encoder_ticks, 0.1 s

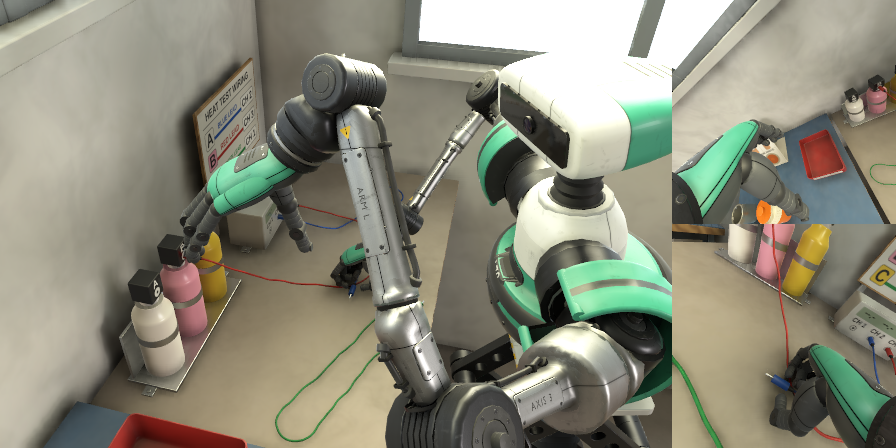R joints 18 91 -63 124 4 -29 101, 351 -321 3, 2 20 -98, 99 -15 -1, 14, tips 17 26 107, 17 68 108, 6 43 75, -10 41 66, -21 39 59. L joints 112 44 -50 96 76 -116 44, 461 205 569, 0 0 -100, -100 0 0, 96, tips 15 12 123, 21 -106 124, 4 -106 125, -13 -107 122, -28 -104 102. Torso joints 273. Base. Camera 338 723 989, 4 -80 -60, -100 -5 0
2258,3083,1329,3458,2091,1718,3201,14,17,26,107,17,68,108,6,43,75,-10,41,66,-21,39,59,3317,2545,1475,3139,2917,732,2548,96,15,12,123,21,-106,124,4,-106,125,-13,-107,122,-28,-104,102,273,0,0,2048

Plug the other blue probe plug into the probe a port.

2263,3102,1336,3476,2112,1716,3192,15,18,26,107,17,68,108,6,43,74,-11,41,66,-21,39,59,3317,2545,1475,3140,2917,733,2548,96,15,12,123,21,-106,124,4,-106,125,-13,-107,122,-28,-104,102,273,0,0,2048
